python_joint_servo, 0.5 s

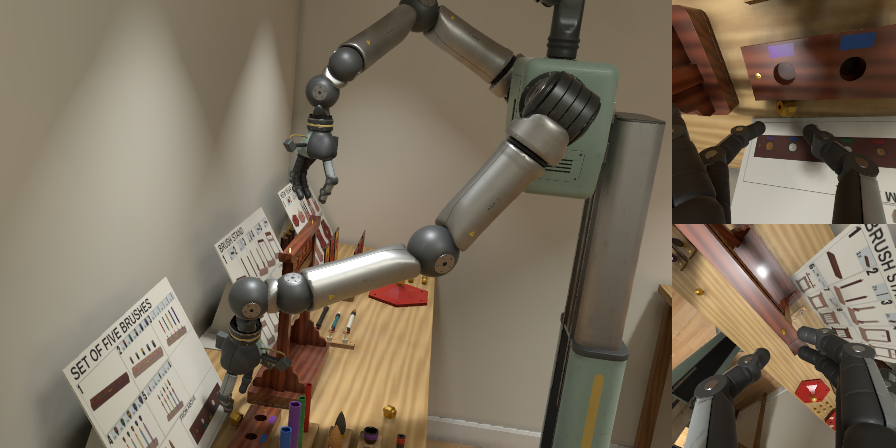R joints 124 -3 -132 86 -47 36 -145, 555 17 404, -1 0 -100, 82 -57 -1, 30, tips 0 -25 145, 23 23 147, 0 23 147, -23 102 129. L joints 31 4 35 53 -9 -81 -124, 614 381 68, 13 -23 -96, 20 96 -20, 40, tips 0 30 145, 23 -102 129, 0 -28 147, -23 -103 129. Torso joints 928. Base. Camera 283 1555 743, 13 -96 -25, -98 -16 9
right.servo_j([2.158, -0.055, -2.311, 1.506, -0.824, 0.635, -2.523])
right.gripper.move(0.030)
right.move_thumb(0.000, -0.025, 0.145)
right.move_index(0.023, 0.023, 0.147)
right.move_middle(0.000, 0.023, 0.147)
right.move_ring(-0.023, 0.102, 0.129)
left.servo_j([0.533, 0.067, 0.603, 0.924, -0.155, -1.416, -2.163])
left.gripper.move(0.040)
left.move_thumb(0.000, 0.030, 0.145)
left.move_index(0.023, -0.102, 0.129)
left.move_middle(0.000, -0.028, 0.147)
left.move_ring(-0.023, -0.103, 0.129)
torso.move(0.928)
base.move(0.000, 0.000, 0.000)

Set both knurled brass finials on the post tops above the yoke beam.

right.move_index(0.023, 0.023, 0.146)
left.servo_j([0.557, 0.111, 0.479, 0.773, -0.123, -1.315, -2.147])
left.move_index(0.023, -0.103, 0.129)
